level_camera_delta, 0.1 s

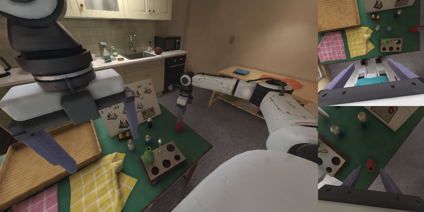R 143 469 506, -1 100 0, 46 0 89, 70. L -122 226 140, 0 100 0, 81 0 58, 128. Base. Head -35 37. Camera 604, 0 60 80, 100 0 0

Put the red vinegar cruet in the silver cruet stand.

R500506499500500500492 B500500500
